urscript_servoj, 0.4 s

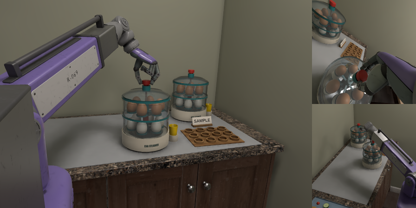R joints 32 108 112 -34 -94 64, 516 -409 270, 0 1 -100, -23 -97 -1, 30, tips 12 23 122, 23 68 123, 7 68 122, -8 29 65, -17 31 56. Torso joints 698. Base. Camera -388 -167 440, 92 -29 -27, -29 -96 3
servoj([0.5605, 1.8922, 0.112, -0.6003, -1.6398, 1.1164])
rq_move(172)
set_thumb([0.012, 0.023, 0.122])
set_index([0.023, 0.068, 0.123])
set_middle([0.007, 0.068, 0.122])
set_ring([-0.008, 0.029, 0.065])
set_little([-0.017, 0.031, 0.056])
set_torso([0.698])
set_base([0.000, 0.000, 0.0000])

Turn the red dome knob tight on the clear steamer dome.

servoj([0.7194, 1.9227, 0.061, -0.0792, -1.2822, 0.1257])
rq_move(152)
set_thumb([0.011, 0.019, 0.121])
set_index([0.023, 0.072, 0.123])
set_middle([0.006, 0.072, 0.122])
set_ring([-0.008, 0.029, 0.063])
set_little([-0.017, 0.031, 0.057])
